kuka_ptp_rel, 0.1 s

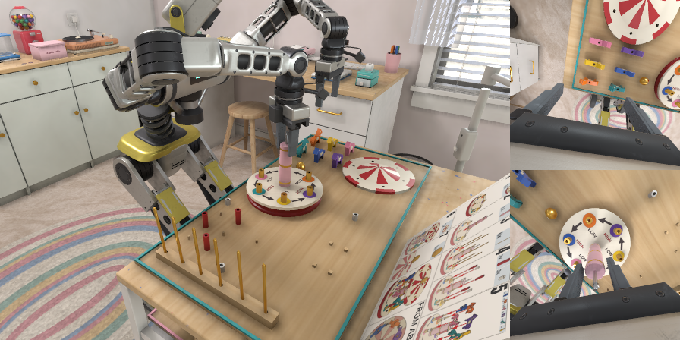R joints 117 22 -108 97 -66 81 8, 423 -55 150, 0 0 -100, 88 -48 0, 43. L joints -26 132 33 113 124 -76 40, 384 270 185, 0 0 -100, 0 -100 0, 110. Torso joints 221. Base. Camera 793 -739 527, -49 72 -50, 83 56 0

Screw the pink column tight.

R: PTP_REL {A1 -1.29, A2 0.31, A3 1.57, A4 0.07, A5 -1.16, A6 1.02, A7 -11.38}
